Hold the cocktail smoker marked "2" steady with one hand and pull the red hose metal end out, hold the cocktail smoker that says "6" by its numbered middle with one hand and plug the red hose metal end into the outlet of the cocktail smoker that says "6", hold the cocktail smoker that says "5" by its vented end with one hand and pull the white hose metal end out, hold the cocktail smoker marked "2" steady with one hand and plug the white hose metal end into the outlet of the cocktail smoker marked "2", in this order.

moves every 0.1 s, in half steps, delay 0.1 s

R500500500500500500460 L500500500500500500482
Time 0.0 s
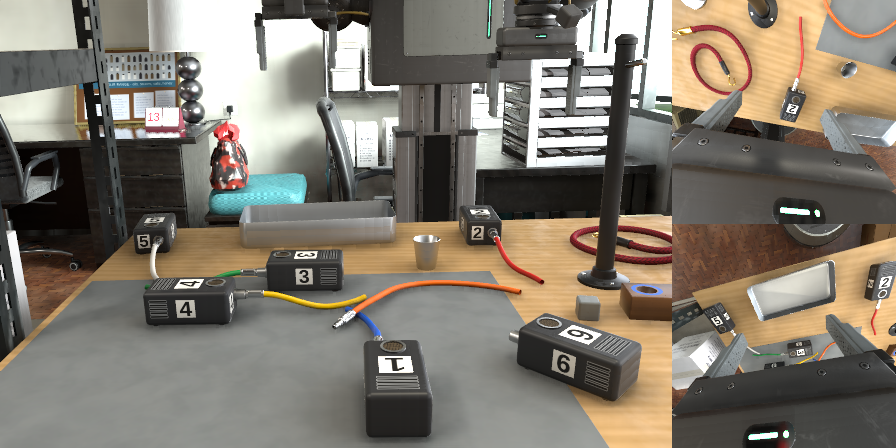C516 R484512536500600500600500500110e447413579 L576530499500600500400500501110e627449532

R486500503500498496460e472516508 L502502504500510504500e512492503
R464502508501494490460e437540524 L507506510501526510500e532486504
R439508516499492482460e409556548 L511508519499544516500e558490504
R421512523498488476460e398568571 L512510531499558522500e578506503
R412518532494490468460e392580595 L517510543495566522500e590516502
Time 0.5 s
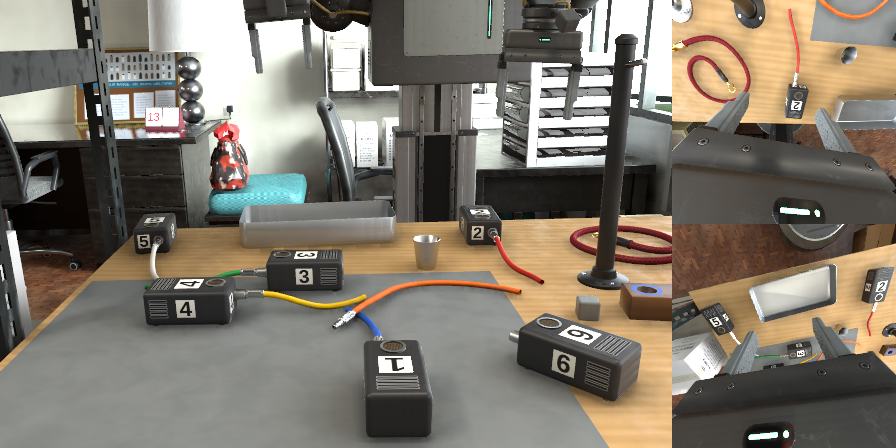C516 R473513538511599500599489505067e432423588 L578532502490600501404490527092e637448532

R414522538490494463464e391600613 L520510553493570520500e589518506
R426524537486500463500e401618613 L520510557491564517500e573512511
R440526534484504465500e417640604 L520510557491554511500e557504512
R458524525486506473500e439640578 L515508547492542507500
R473520518489506479500e460626555 L512506533494530502500
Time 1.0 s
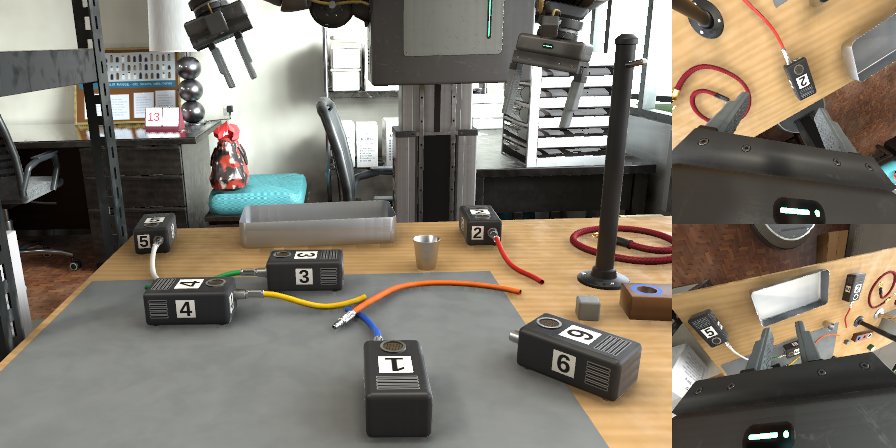C516 R457518546538592490592462509031e412446610 L582534514479598502429484569092e652450534

R485514511491506485500e476604536 L509506521496520502500
R496510504493504488500e487568523 L509504515496514500500
R502510502495502490500e495524520 L507504516496512500500
R504512502495504486500e502480534 L505504516496516500500
R510518501495506478500e505468542 L505506522494522498500
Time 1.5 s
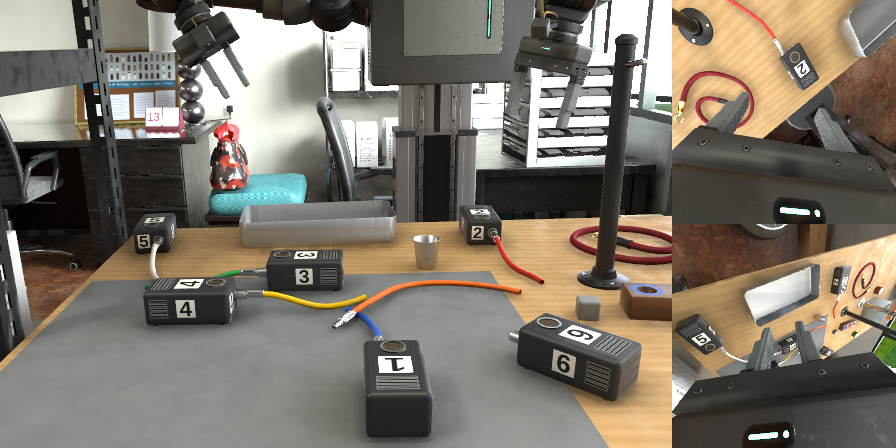C516 R455522547551584482586450509031e406467621 L584536520479598501443487581092e656450535

R520524501492508468500 L508510530490530499500
R530528496491508460500 L510512535484538497500
R547534487491508453500 L511518539482550495500
R566542474494506442500 L509524540480560493500
R582548461498502440500 L506530536480564493500
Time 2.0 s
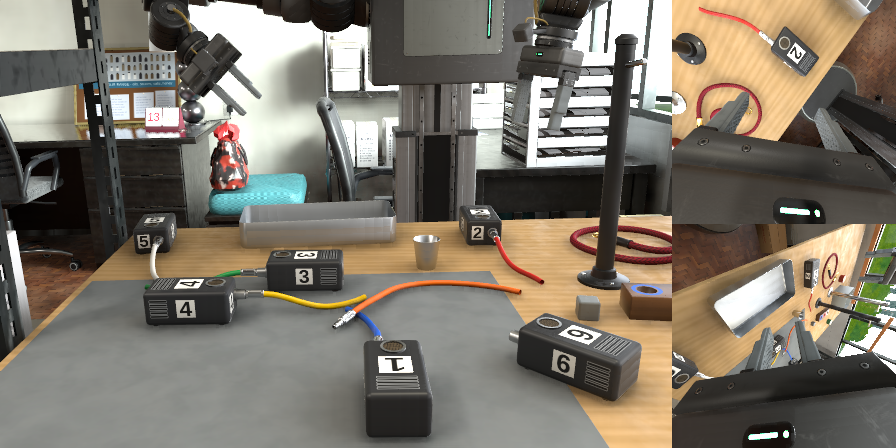C516 R465530545576560474564423508031e406467626 L587539529481598495477500597092e657450536

R589550452502498446500 L502532528480564493500e484506493
R595548450507494453500 L497530520482560493500e477506491
R597546448509490461500 L495528514483556491500e473508490
R599544445512488471500 L495530510483554491500e469512490
R595540446515486479500 L490528507485552491500
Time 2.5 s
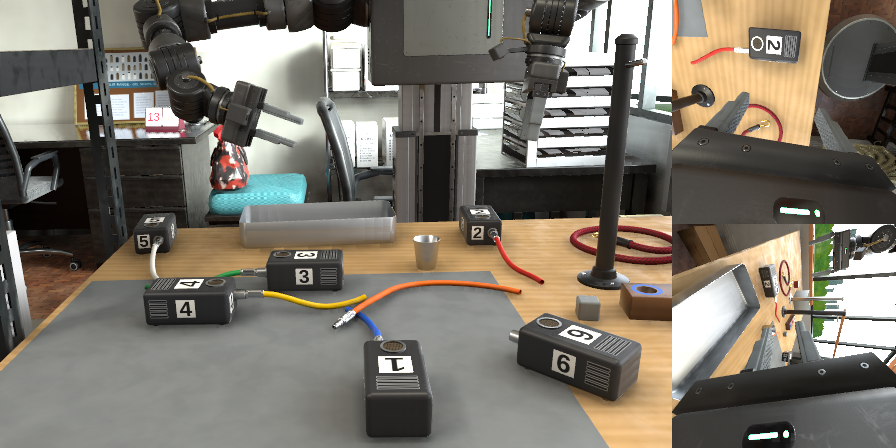C516 R485541534593530480532405506031e406489611 L586546534483598489524514596092e653451534

R599540445517484487500 L488530505486552493500
R597538448520482495500 L486528505486550493500
R599538447520480503500 L484530505486552493500
R597536450519478511500e574530375 L482528503485552491500
R599538451519478519500 L480530503487552489500
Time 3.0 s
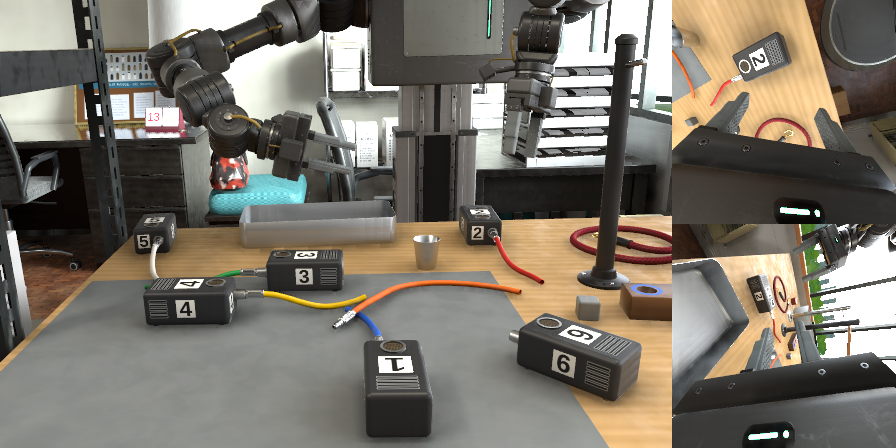C516 R509551521597525500525403494031e419511585 L583554535484597484564523573092e646456531

R599536453518478527500 L476530502487550489500
R601538457516478535500 L470532500489552489500
R602536459513478543500 L466532496491552487500
R600538463509482549500 L464532494495550484500e439516494
R600538465506484556500 L460536495497550482500e430516497
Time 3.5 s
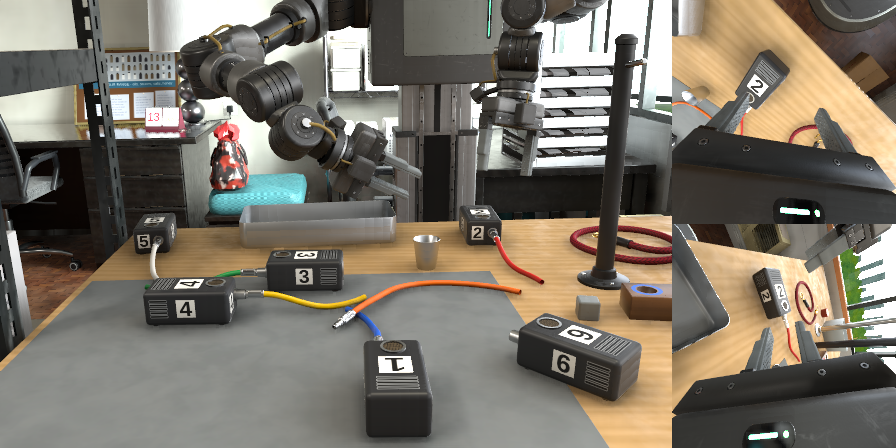C516 R537561509582552524556418489031e450508547 L574563534488598482593517531092e632463528

R594538472502488556500 L457534493497546480500
R589536476498492554500 L457534493499542480500
R573532483495496548500 L465528492501534484500
R557522486493498541500 L472522494501526486500
R540514491494500528500 L480514495499518490500
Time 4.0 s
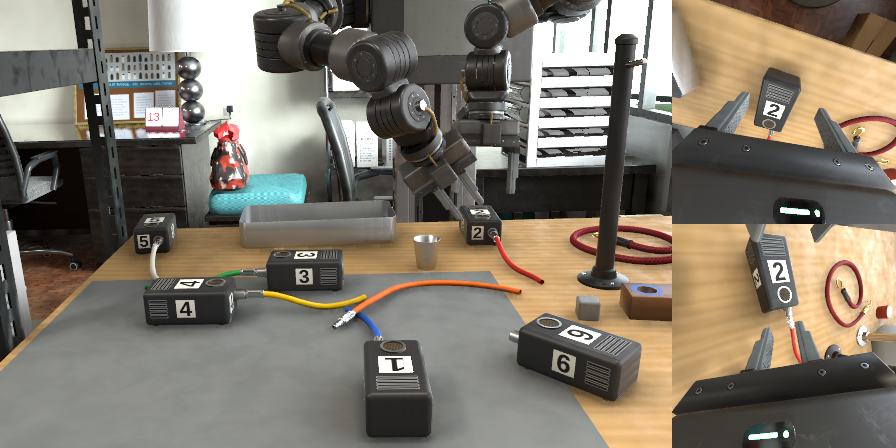C516 R557570503551581528585448494031e484498531 L565570532497599485600503498092e615467529

R520508495495500516500 L488508499
R506504500 L494504498500504498500
R502500500
R502500500500500500500
hold
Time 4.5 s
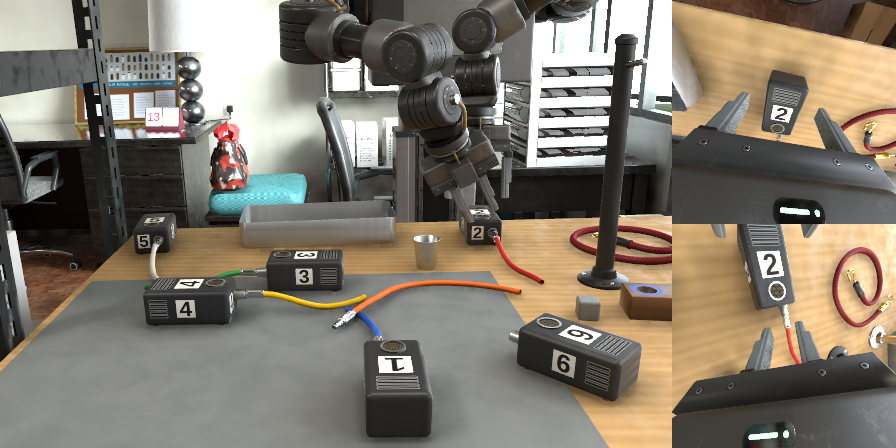C516 R559571502545585526589455495031e489496530 L563572532499599485600500493092e612468529

hold
R512520501 L502522496
R524542502 L503544492
R530556506 L503558488
R528552504500500500494 L501554486500500500482
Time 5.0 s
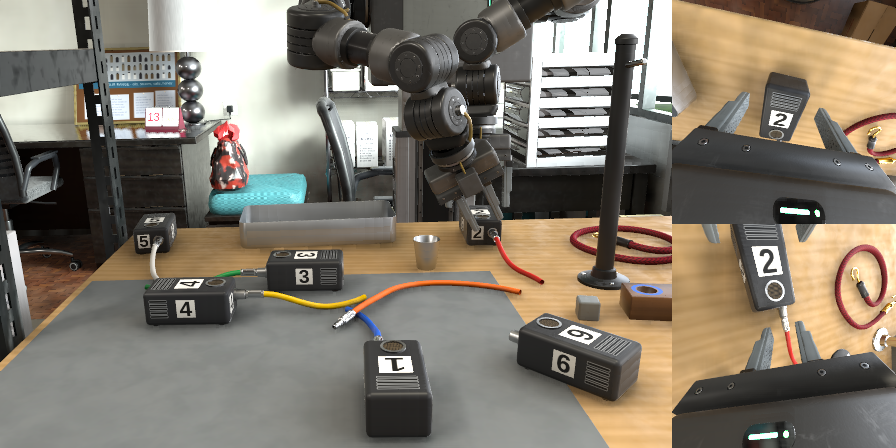C516 R563577503545585527589455495031e494500530 L564578531499599485600500494092e612473529

R522542503 L499544488
R516530503 L498532494
R508516501 L500518498
Re502498500
L500500498
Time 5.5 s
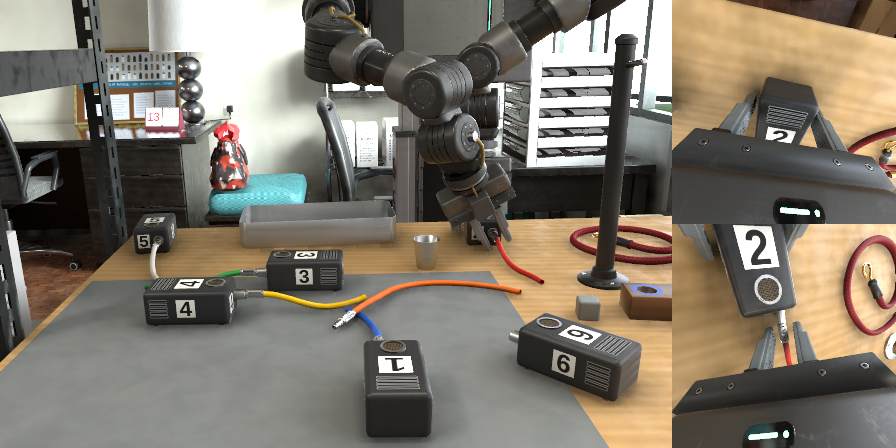C516 R567584503545585527589455495025e499504531 L564586529499599485600500494074e611479529

R498498500500500500474 L500500500500500500474
L500500500
hold
R500500500
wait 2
R500500494 L500500502
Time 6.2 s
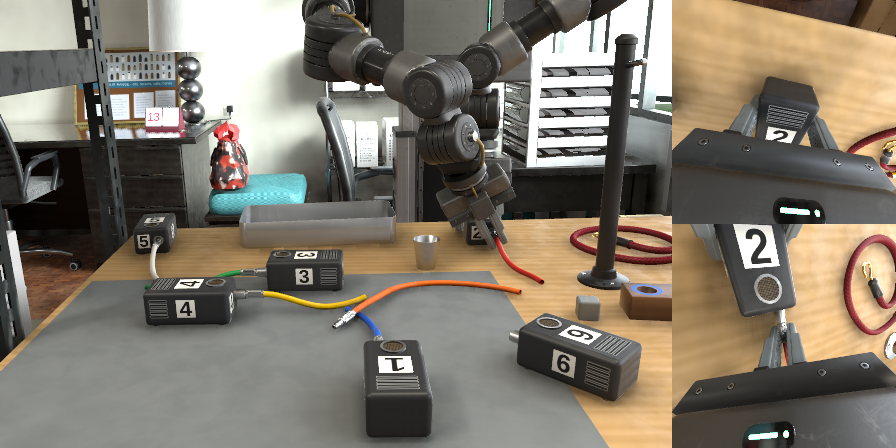C516 R567584503545585527589454495009e499503530 L564586529499599485600500493060e611480529

R497500488498502500500 L500500504
R499500480
R498500472498502500500 L500500502
R498500470
R499500478
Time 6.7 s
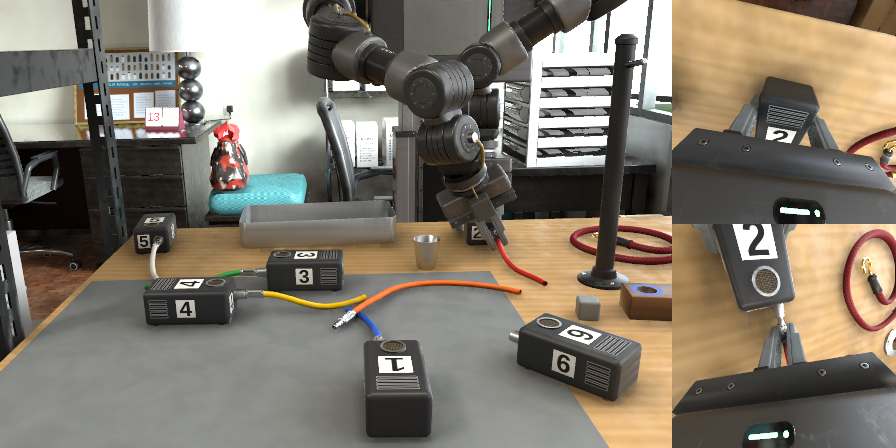C516 R567584501546585526589454494009e502502530 L564586529499599485600500493060e612480529

R499498488
hold
R500500498
hold
hold
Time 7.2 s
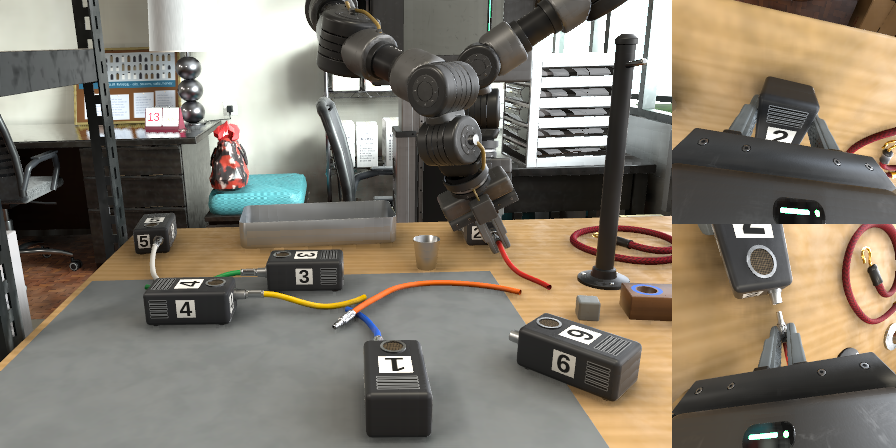C516 R566584497546585526589454494009e506501530 L564586529499599485600500494060e611480529

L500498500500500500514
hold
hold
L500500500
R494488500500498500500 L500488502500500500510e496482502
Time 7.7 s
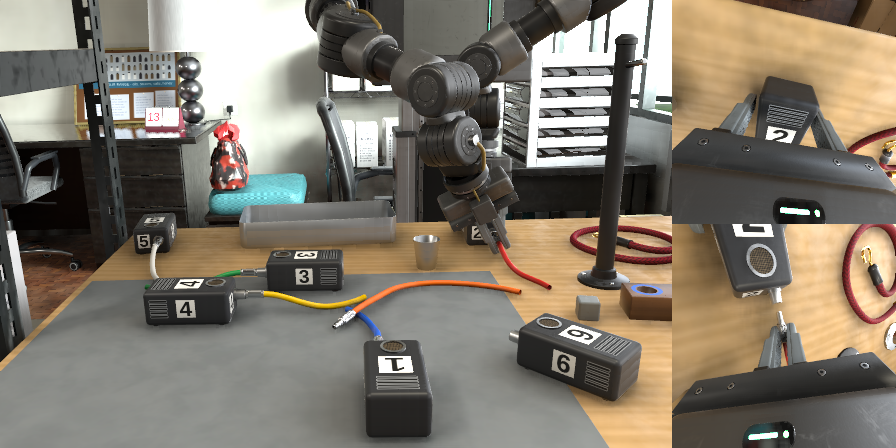C516 R566584497546585526589454494009e506501530 L564586529499599485600500494074e612479529

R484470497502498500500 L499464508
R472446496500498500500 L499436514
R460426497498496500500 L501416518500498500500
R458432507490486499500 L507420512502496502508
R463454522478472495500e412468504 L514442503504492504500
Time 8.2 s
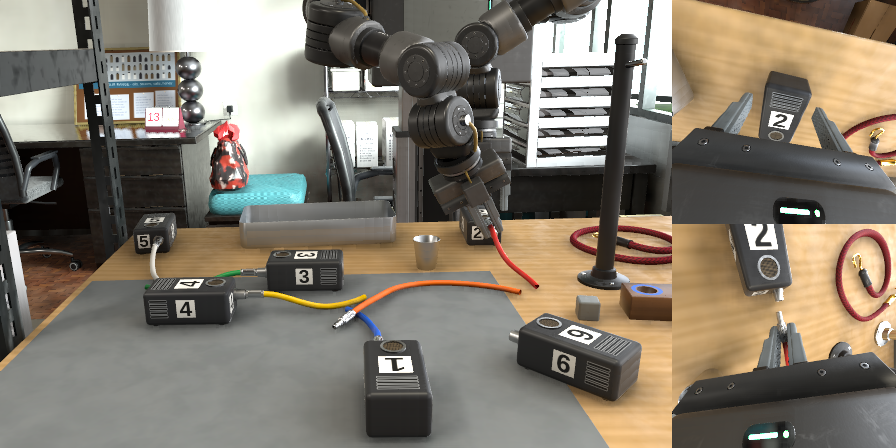C516 R560573497545586526589454497010e495494529 L564572531499599485600500494091e613467529

R470476538465458492500 L520462495506490506500
R471482544457448493500 L523468488506488506500
R471482546454444495500 L523468488506488506500
R467480544452442499500 L525462488506486504500
R467482542452440503500 L525462488506486504500
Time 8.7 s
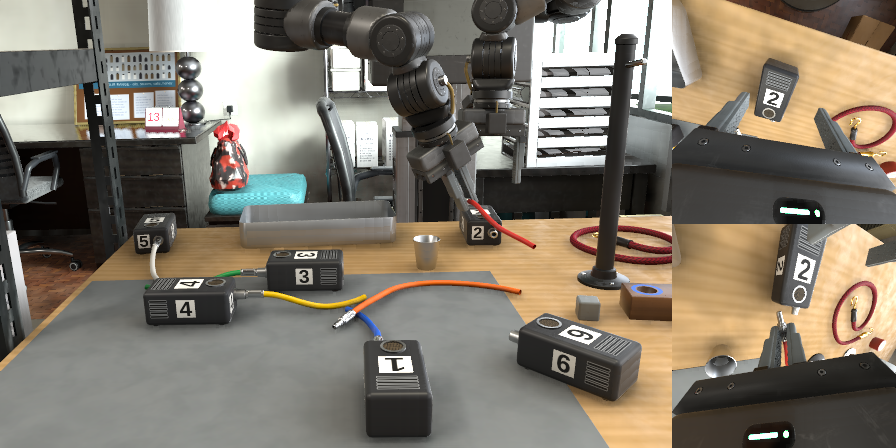C516 R552567506541590513578458547009e473489532 L569562529496599489600505504092e624460529

R468484538454438505500 L527464488506488504500
R472490534454436509500e470466508 L527468488504488504500
R476492528457436511500e480468505 L527472486504488504500
R478494526461438513500e484472505 L525474486504488504500
R479496521463442512500e488480505 L521476489502490504500e533482508
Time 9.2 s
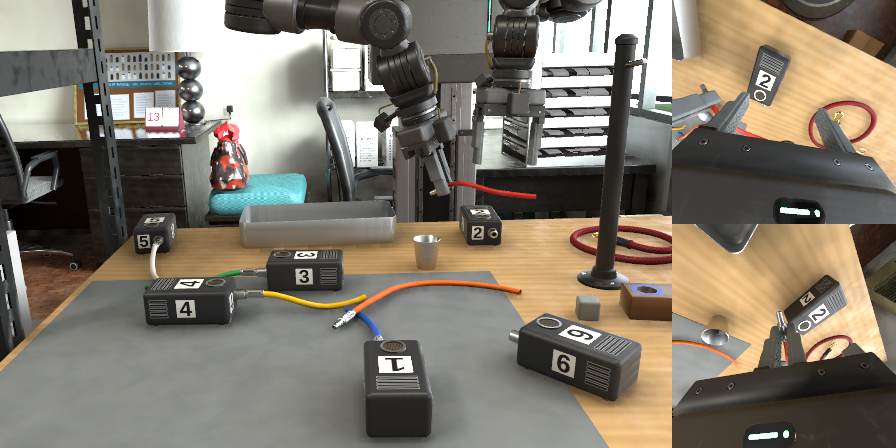C516 R545564515532595496540490591009e466482534 L576554526493600493599508515092e635456530

R483496517469452510500e488482503 L518478493502492502500
R489494511476462508500 L514482493502494502500
R491502509484474507500 L510494497
R496498502
hold
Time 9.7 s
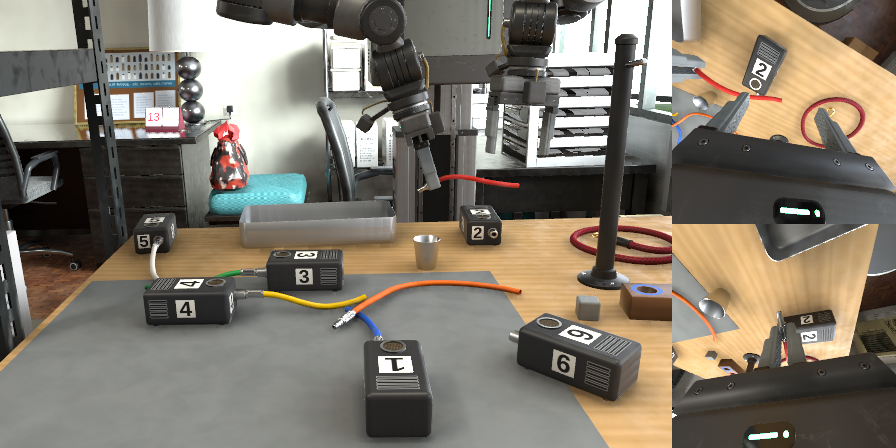C516 R542563518528595485507513599009e464479534 L579550525492599494597509521092e640453531

hold
hold
hold
B502500499
L500500500 B510500496
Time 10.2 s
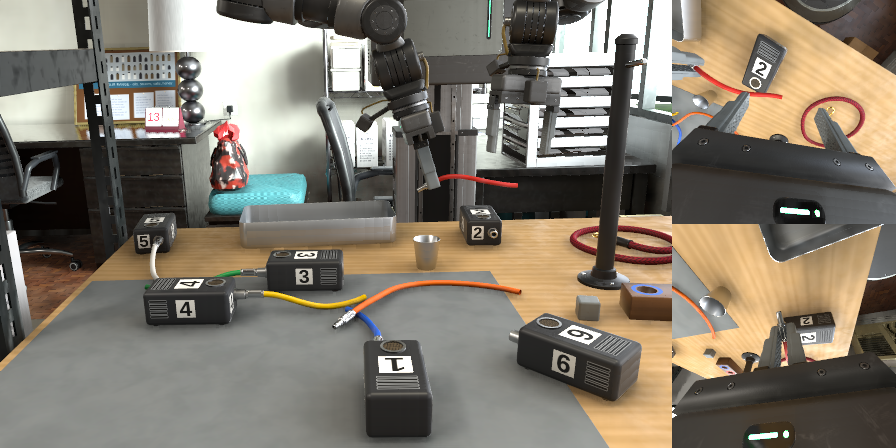C516 R542563518528595485507514599009e464479534 L579550525492599494597509521092e640453531

B521500492
B532500489
B542499485
B550499481
B557499480
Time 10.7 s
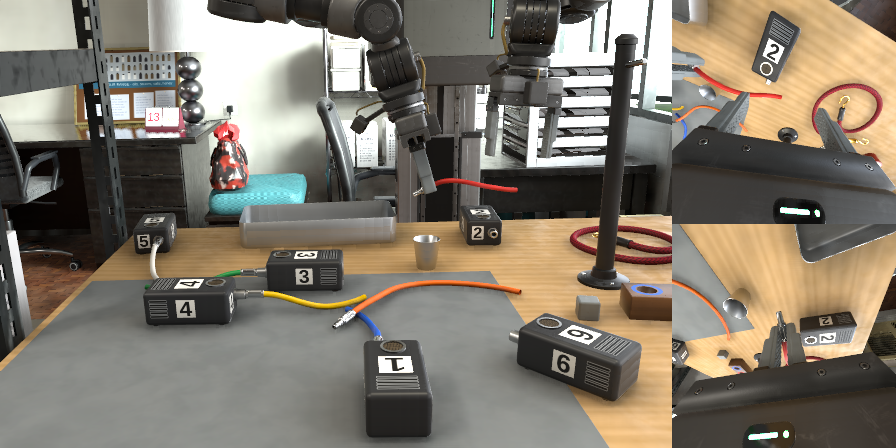C516 R538563506528595484510514599009e461479525 L575550512492599494598509517092e636453516

B564499478
B567499476
L498502496 B569498475
B568498475
B566498476
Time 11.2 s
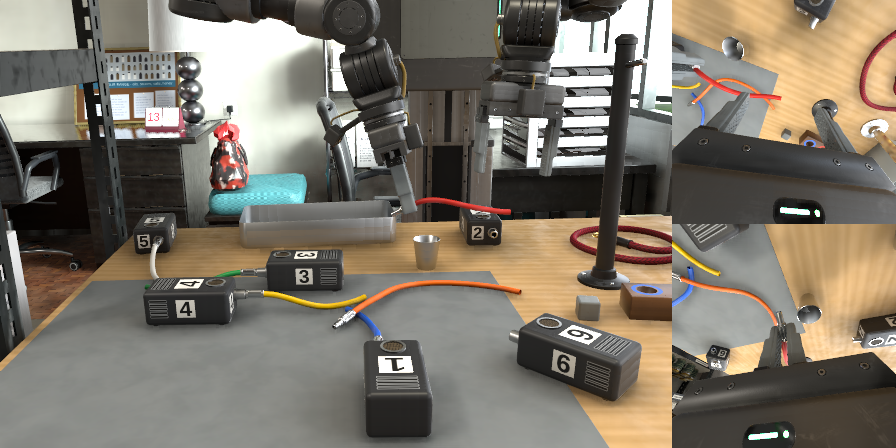C516 R525563475526595482518513597009e450479501 L563550478491599495599509509092e624453477

B562499479
B556499481
L504498502 B548499483
B539499486
B529500490
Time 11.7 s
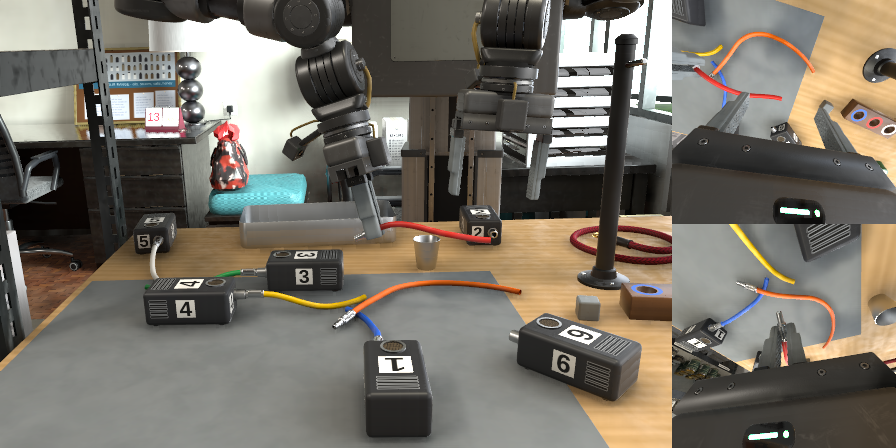C516 R510563445525595480526513596009e436479476 L548550444491600496600509501092e607453437

B519500494
hold
hold
hold
hold
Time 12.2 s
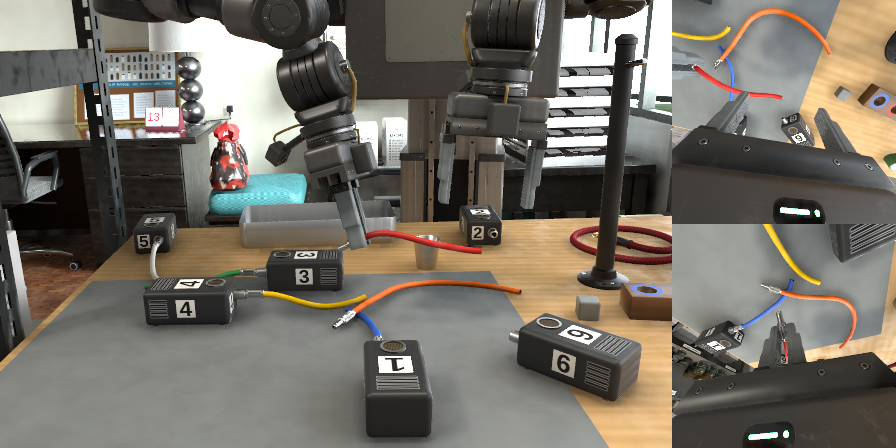C516 R507563440524595480528513595009e434479473 L545550438491600496600509499092e605453432

hold
hold
hold
hold
R504496502492486505500 L504502496502496502500
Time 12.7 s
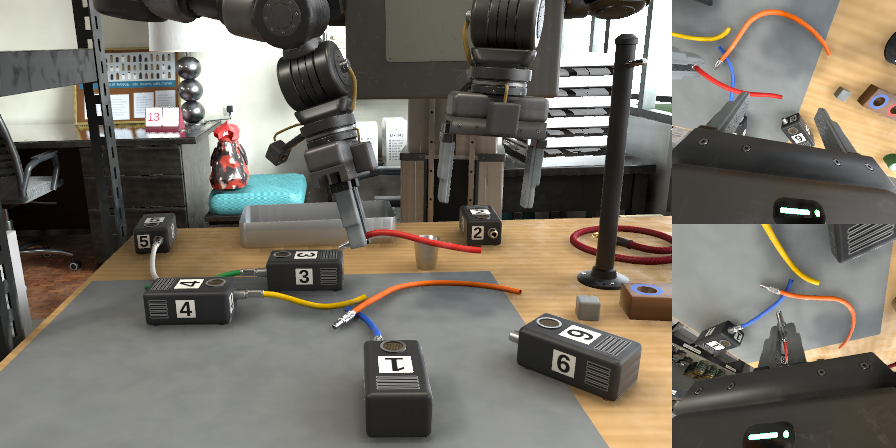C516 R506563440524595480528513595009e434479473 L545550439491600496600509499092e605453432

R508494501487470509500 L505506486504490502500
R512490501479454511500 L510510475506484504500
R516488501475444516500 L512510471508482503500
R518488499473436518500 L514510469510480503500
R520488499473432518500 L514512467510478505500
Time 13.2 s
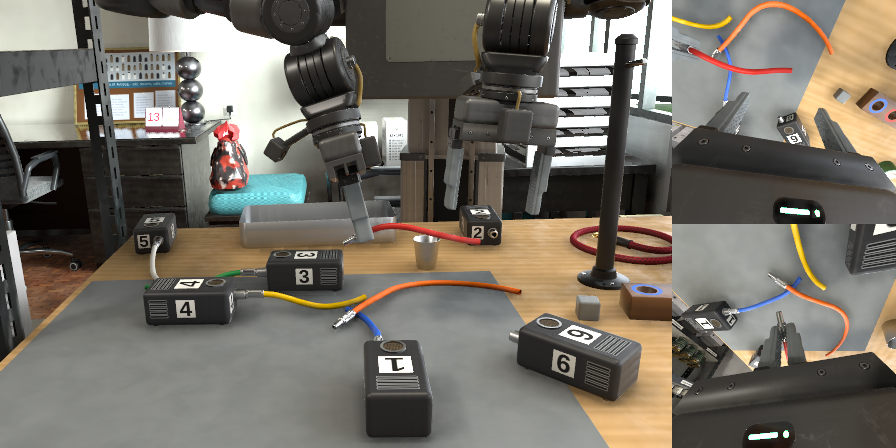C516 R509561440524593473493529595009e436477472 L546552434489599500599511510092e610456431

R522488495473432518500e512484493 L516514465510476505500
R526490492473432520500 L516516463508476505500
R527492488473430520500 L515516461510476503500
R529494486475430520500 L517516461510476503500
R531496480479430521500 L517516459510476503500
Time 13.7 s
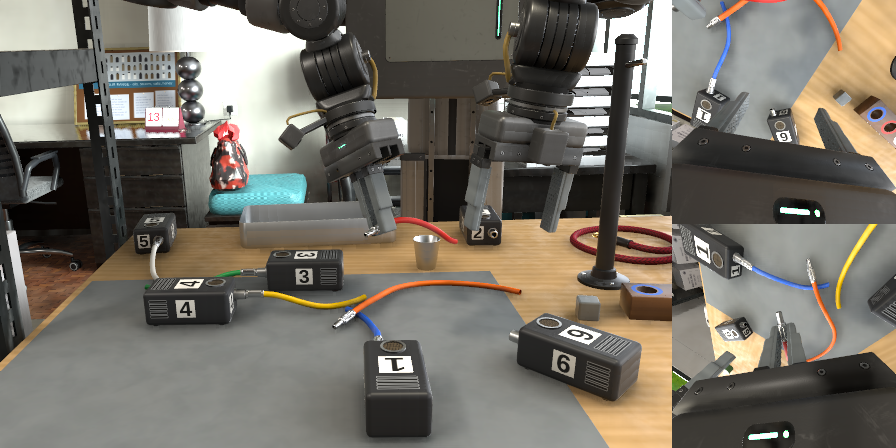C516 R514559439526591467441542569009e439475470 L550555426485599506595513529092e616461430

R534500476481430521500 L517518461508476503500
R538504469481428521500e537488482 L519520457508476501500
R540506465483428521500e543492479 L521520457508478501500
R542508461487428523500e553488476 L521522455508478499500
R545514459491426523500 L523522452508478497500
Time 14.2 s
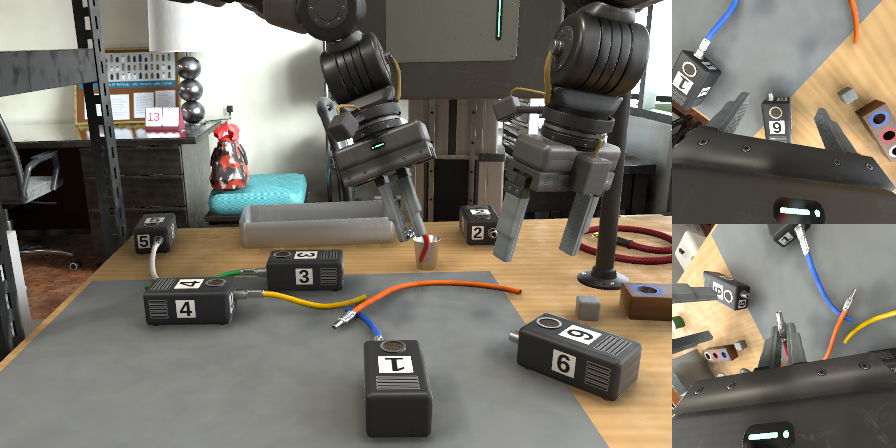C516 R524559431529591470406533508009e450473465 L555560414481598511585511551092e621468429

R549520453493426520500 L525528454508478495500
R553526448495426518500 L527530452506478496500
R553532448495430516500 L525532454506482494500
R549536453495438514500 L523530458505484492500
R540530461497452510500 L518524467503488492500
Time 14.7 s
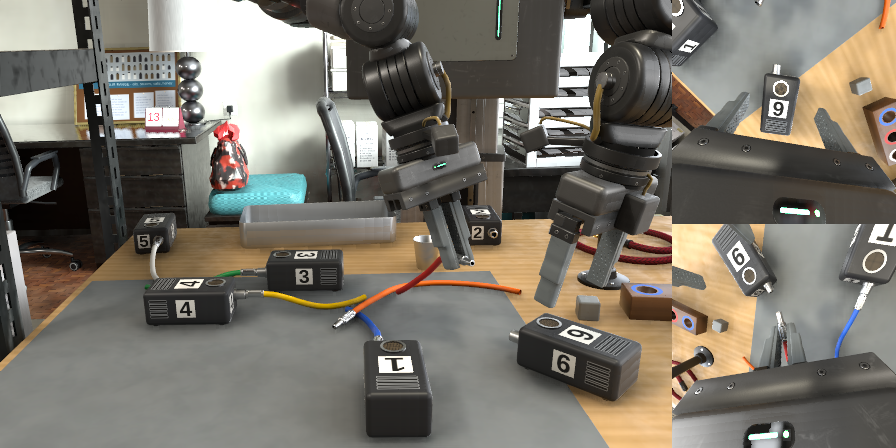C516 R535565420528594483413518454009e466473459 L561567403482597513576505565092e619473428

R528522470496466506500 L513518477502492494500
R517512483496480504500 L505510488500496496500
R509506491498490502500 L504504494
hold
L500500500
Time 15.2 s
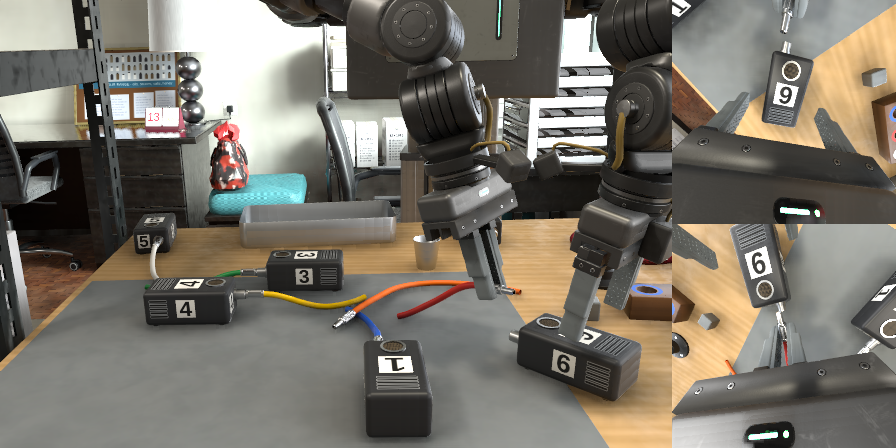C516 R542570414527596489428512431009e480476457 L564571398486598514572500570092e614476428

hold
hold
R493514513504498506500 L497522508
R487528521511496511500 L493546514502498502500
R491546521511496513500 L489560517
R497552510507498510500 L489556511500500500484
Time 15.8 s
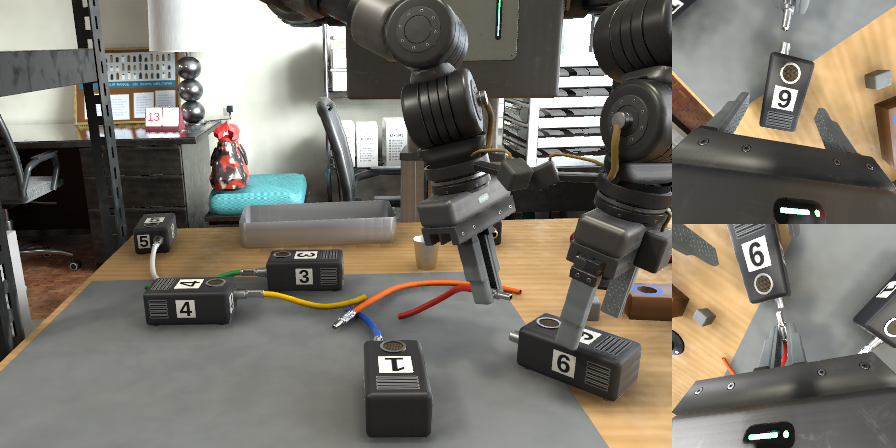C516 R541573416524597492429512431009e482477457 L563575399486598514572500570092e614479428

R502550506 L491546509
R502536502 L495534508500500500476e490516501
R504520500500500500500 L496516504e494504500
R506506496 Le498500500
L500500500
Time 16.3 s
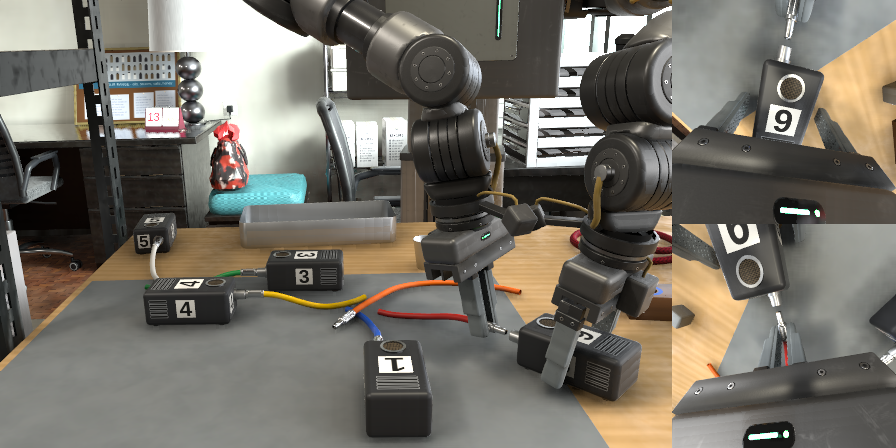C516 R541583417519598495429511430009e488483456 L561585401485598515572500570090e611485428

hold
hold
R500498500 L498498500500500500480
hold
hold
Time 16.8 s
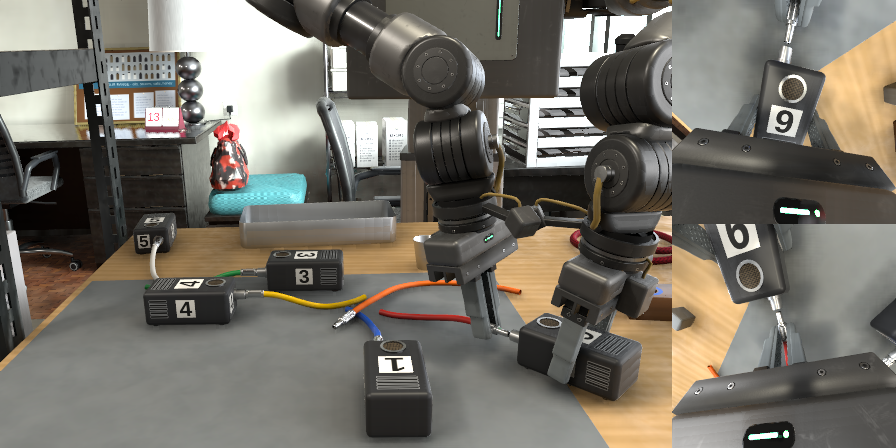C516 R542583416519598495429511430009e488484456 L561585401485598515572500570060e611486428

hold
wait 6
R502500500
R504500498
R508500495
R510498493 L498498502
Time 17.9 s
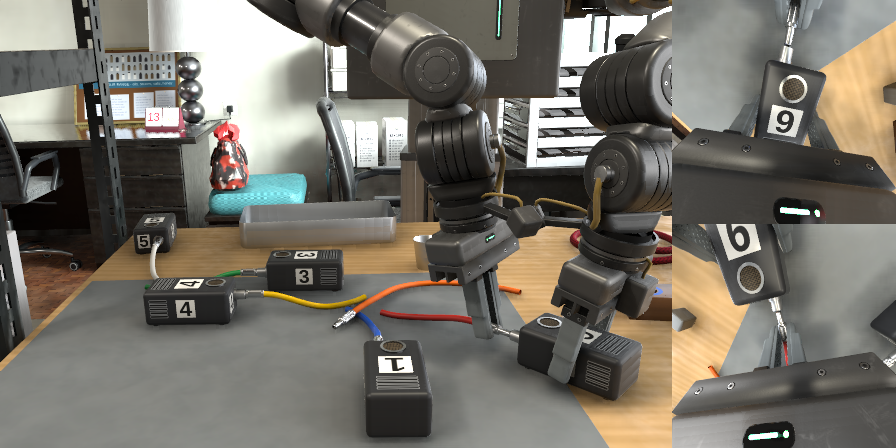C516 R542583416519598495429511430009e489484456 L561585401485598515572500570060e611486428

R509498491 L496498504
R513498487 L494498506
R515496485498500498500 L491498511502502502500
R517494485496500496500 L487498513504504504500
R515492485 L485498515
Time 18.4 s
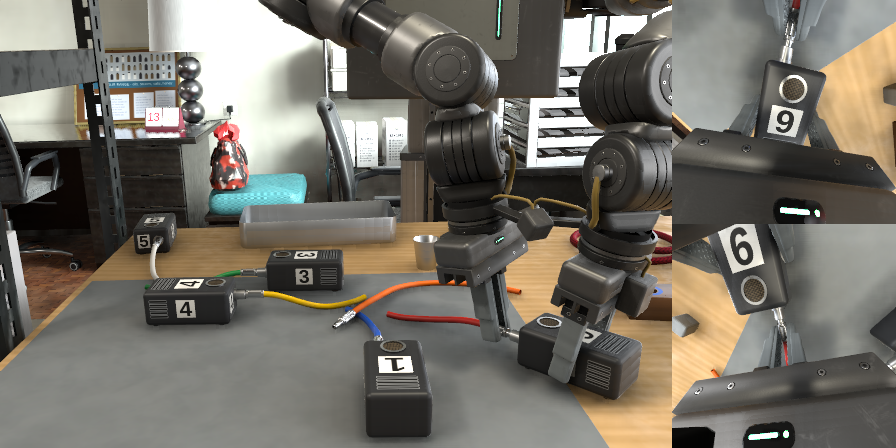C516 R544583414519598496429511430009e493484457 L561585401486598515571500570060e611486428

hold
R506498494 L492500507500502502500
R502502498498500498500 L498500502500502500500
R500502500 L500500500498500498500
R500502502500500500500 L502498498
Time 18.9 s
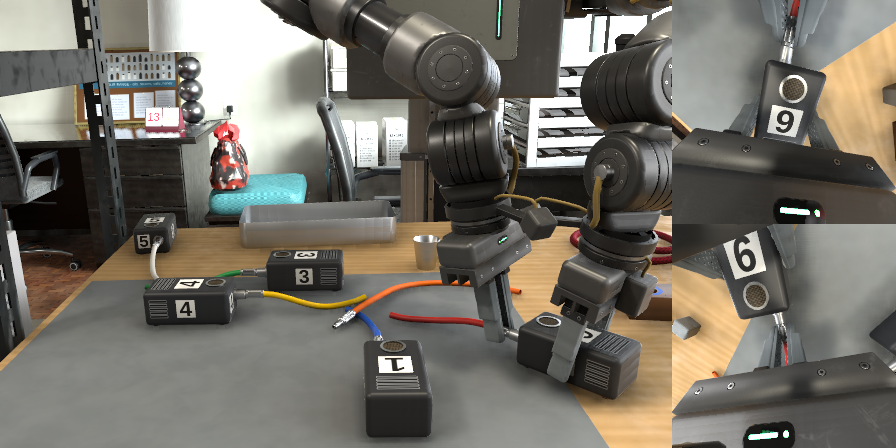C516 R545583414519598496429511430009e493485457 L561585401485598515571500570060e611486428

hold
hold
hold
R498500502500498500511 L500498500500500500514
hold
hold
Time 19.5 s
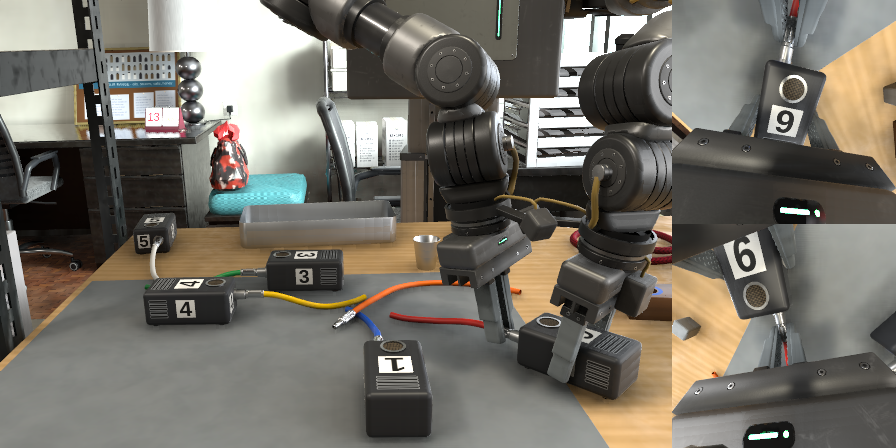C516 R545583414520598495429511430016e493485457 L561585401486598514572500570065e611485428

hold
R498486498 L504488498500500500510
R494466498502500500500 L508464493
R490442501 L507436487500498502500
R486428505502500498500 L503416484498494502500
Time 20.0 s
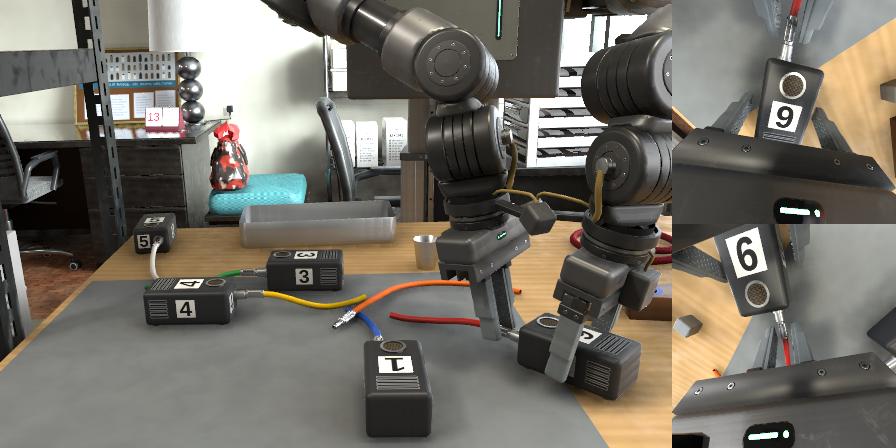C516 R544580413520598496430511430020e492482457 L562582401486598514572500570084e612483428

R479428509505504492540 L485406479494486506460
R469446514509508483540 L452408473489474511460
R461460517511510477540e408480508 L430414467483464515460
R459466517507508478540 L419416463481460517467
R461468517503506478540 L419422463481460517500
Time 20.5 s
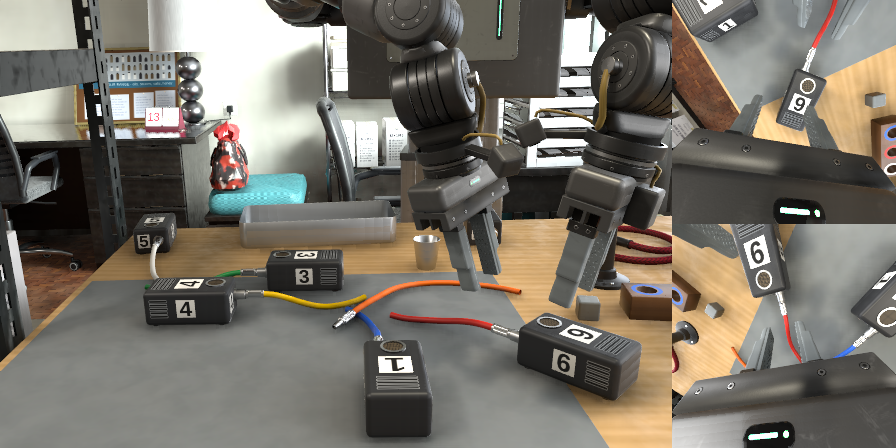C516 R538566416529596499428521434039e477473457 L555561395477597504559510580051e616472428

R467472516499504480539 L424432467483462515500
R469480512499502484500 L434446470485468513500e468478502
R474484508497500488500 L446458473489474511500
R484490505497500490500 L465472482492482507500
R494496502 L484488493
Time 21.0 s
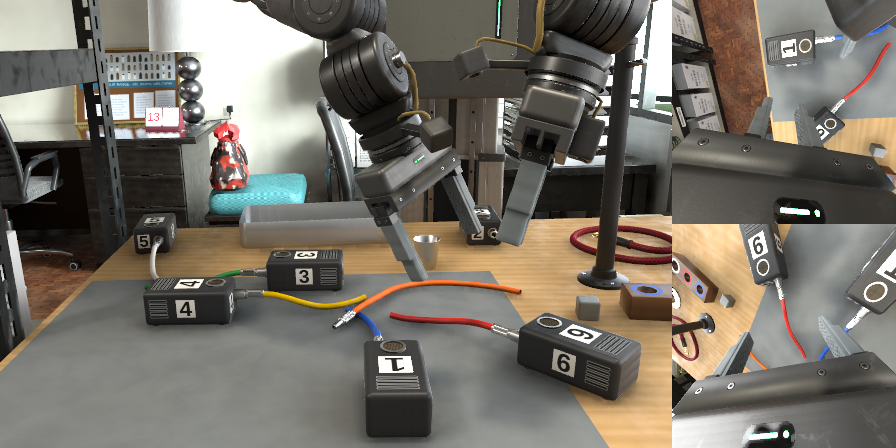C516 R529559419544590497430532436092e456472462 L536544386467593481529529591033e611466429

hold
hold
R500500500
L500500500
hold
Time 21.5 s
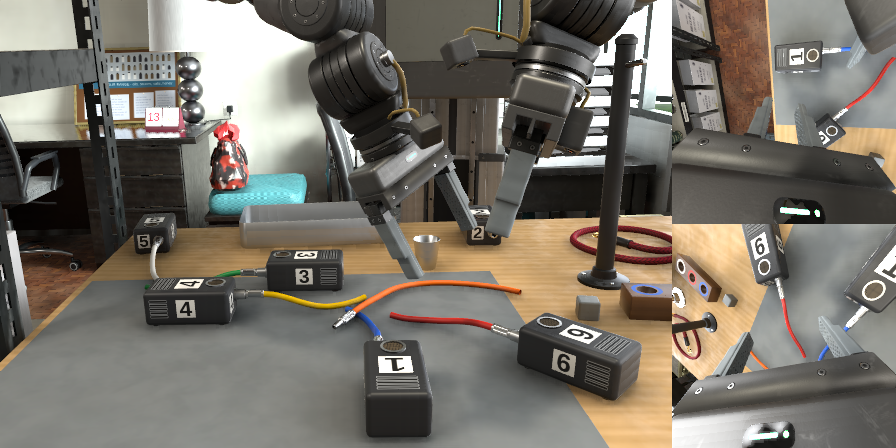C516 R529559420545589497431533436092e455473462 L535543386467592480526530592033e610466429

R498500500
hold
hold
hold
B497500500
B489500500
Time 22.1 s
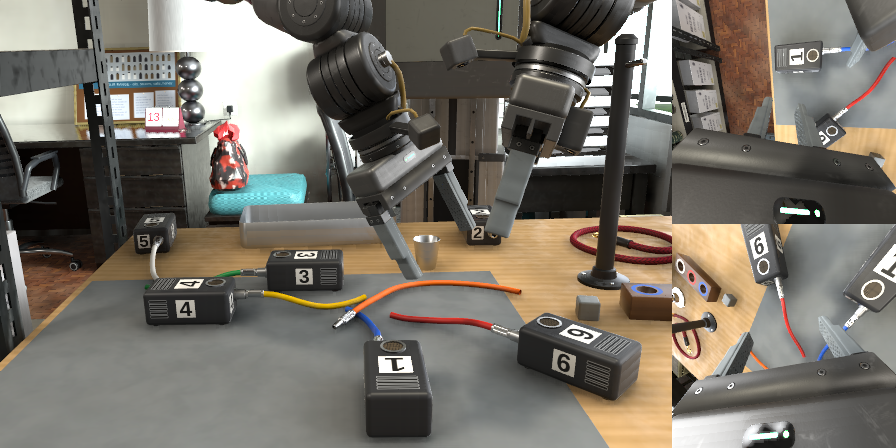C516 R529559420545589497431533436092e455473463 L535543386467592480527530592033e610466429

B476500500
B463500501
B452500502
B445500501
B438500501
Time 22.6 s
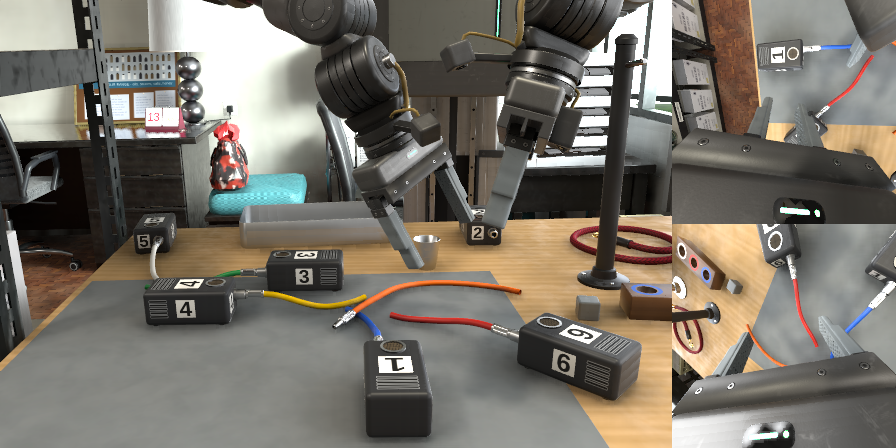C516 R531559433545589498431533436092e458473477 L537544399467592480527529592033e613466443

B436500501
B435500501
B436500500
B441500500
B450500500
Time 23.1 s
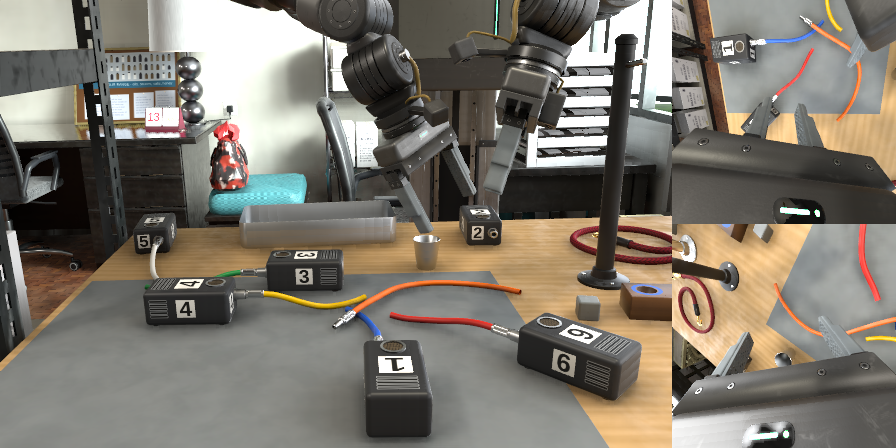C516 R539559466545589497431533436092e466473510 L545544432467592480527529592033e621466476

B459500500
B470500499
B484500499
B495500497
B501500490
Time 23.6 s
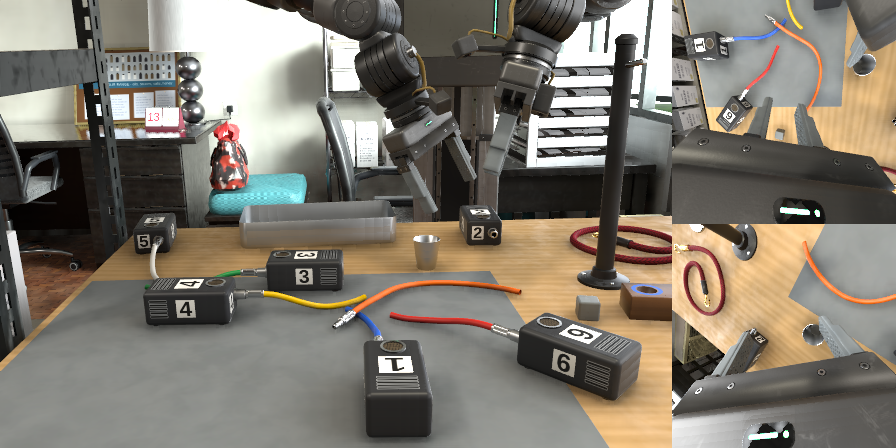C516 R544558486545589497431533436092e470473529 L550543452467592479527530592033e625466495

B503500478
R496500500 L496500500 B504500465
L494498504500500500500 B505500455
L494498504 B506500445
B507499437
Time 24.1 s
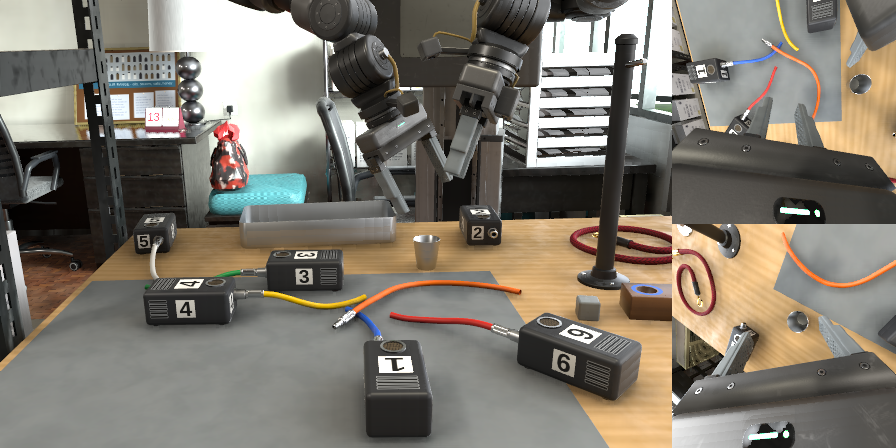C516 R528559488544589492424533444092e458472540 L531543453465592484536530588033e607466487

R498502500 B508499429
L498500500 B509499425
R496500502500502500500 B509499422
B509499419
B509499419
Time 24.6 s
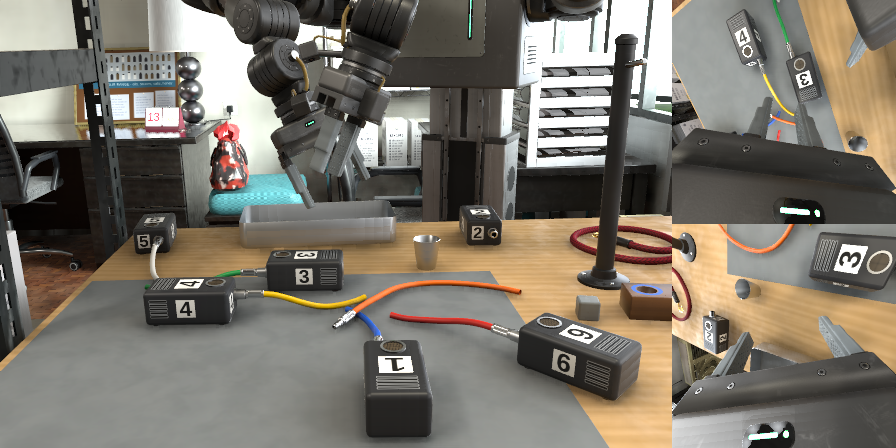C516 R496559498541589482413533464092e442473563 L490543464462592493556529577033e576466478

B509499423
B509499428
B508499433
B507499439
R502498500 B505500449
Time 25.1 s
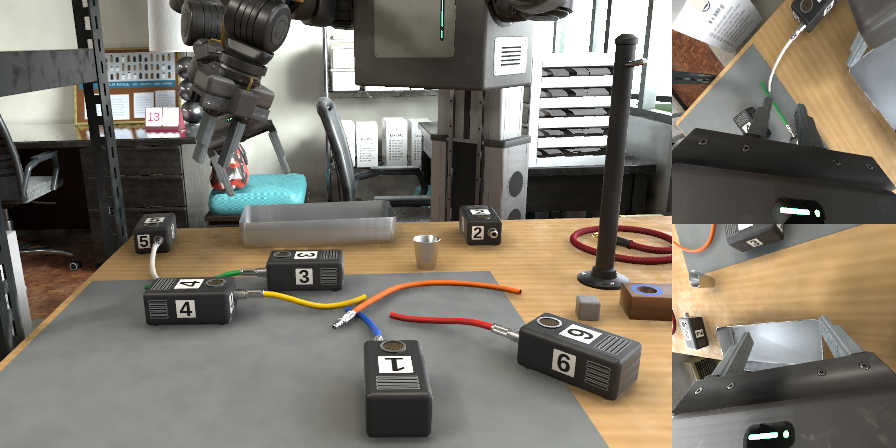C516 R461559521534589470406533492092e429473602 L445543490462592504577529557033e529466479

B505500459
R504498498 L504498498 B504500469
L504500496 B502500481
hold
R504500498500498500500 L504500498
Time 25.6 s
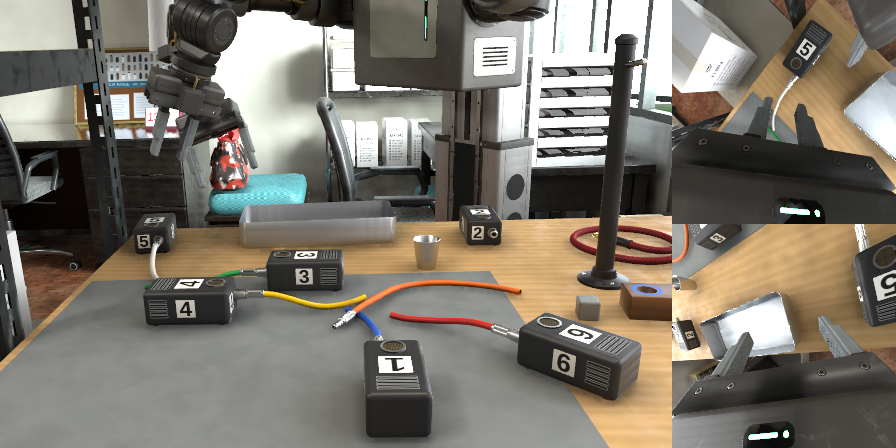C516 R450559532530589466406533503092e427473614 L431543504463592509583529547033e515466482

hold
hold
hold
hold
hold
